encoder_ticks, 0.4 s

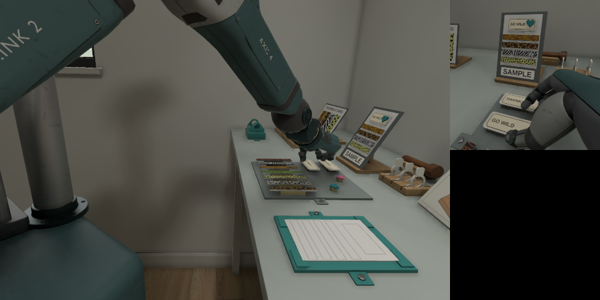R joints -79 40 90 -5 56, 157 724 897, -41 55 -73, 79 61 2, 24, tips 15 19 124, 15 74 125, 6 43 74. Torso joints 519. Base. Camera 361 48 1107, -58 77 -28, 80 61 2
1144,2504,3074,1989,2690,24,15,19,124,15,74,125,6,43,74,519,0,0,2048

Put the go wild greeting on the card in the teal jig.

1135,2527,3052,1982,2702,25,15,20,125,15,74,125,6,44,75,519,0,0,2048
